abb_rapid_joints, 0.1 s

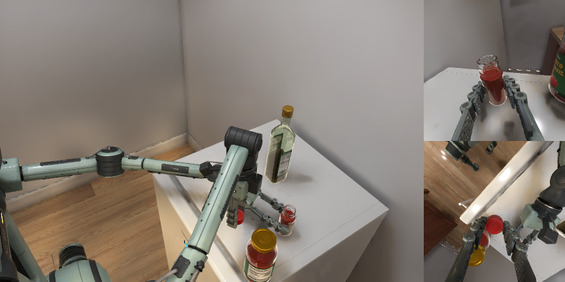R joints 116 35 -95 69 -74 107 -86, 622 -230 161, 0 0 -100, 85 53 0, 37. L joints 77 -3 -70 45 -77 28 -39, 777 -261 48, 44 -85 -30, -89 -46 0, 40. Torso joints 269. Camera 317 -608 832, 39 64 -66, 85 -52 0
T_ROB_R: MoveAbsJ [115.6,35.3,-94.9,69.1,-73.8,106.7,-86.4], vmax, fine, tool0;
T_ROB_R: g_MoveTo 37.3;
T_ROB_L: MoveAbsJ [76.6,-3.4,-70.1,45.2,-77.1,28.1,-38.8], vmax, fine, tool0;
T_ROB_L: g_MoveTo 40.1;
Set_torso [268.9];

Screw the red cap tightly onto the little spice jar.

T_ROB_R: MoveAbsJ [115.3,34.8,-94.9,68.5,-73.9,106.5,-101.5], vmax, fine, tool0;
T_ROB_R: g_MoveTo 26.4;
T_ROB_L: MoveAbsJ [74.9,0.7,-67.0,50.5,-73.4,34.0,-45.0], vmax, fine, tool0;
T_ROB_L: g_MoveTo 29.0;
